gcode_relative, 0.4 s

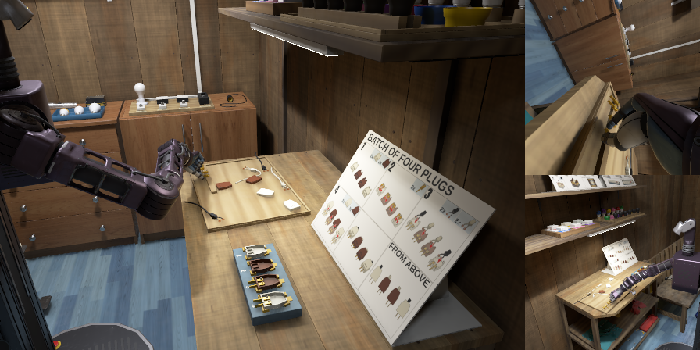R 508 161 27, 55 4 -83, 14 98 14, 1, tips 12 29 105, 13 50 105, 6 36 62, -8 34 55, -18 33 50. Base. Camera 270 -1044 587, 33 85 -42, 93 -37 -2

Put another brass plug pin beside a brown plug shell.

G91 G1 X-0.1 Y0.0 Z-1.4 A0.0 B0.0 C0.0 S1.1
